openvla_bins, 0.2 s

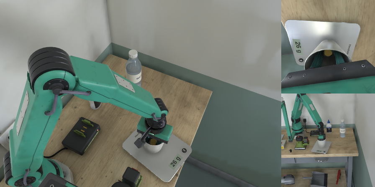R 47 179 850, 0 60 80, -91 -33 24, 34. Camera 828, 0 -60 -80

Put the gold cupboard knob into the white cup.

128 127 127 128 128 128 90
